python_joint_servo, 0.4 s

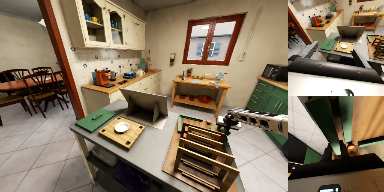R joints 39 86 -64 60 -98 40 34, 373 -741 63, 31 -39 -87, 78 62 0, 23. L joints 57 61 -1 142 -98 81 16, 370 189 473, 81 -50 -30, -58 -75 -33, 110. Torso joints 468. Base. Head -24 24. Camera 124 -38 537, 83 -38 -40, -41 -91 0
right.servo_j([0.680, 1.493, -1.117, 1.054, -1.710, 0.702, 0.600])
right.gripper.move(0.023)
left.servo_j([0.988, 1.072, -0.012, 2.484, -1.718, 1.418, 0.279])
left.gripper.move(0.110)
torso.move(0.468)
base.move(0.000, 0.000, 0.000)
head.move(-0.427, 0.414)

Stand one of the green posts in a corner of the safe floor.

right.servo_j([0.818, 1.561, -0.972, 1.216, -1.759, 1.040, 0.470])
right.gripper.move(0.000)
left.servo_j([0.988, 1.071, -0.013, 2.484, -1.719, 1.417, 0.278])
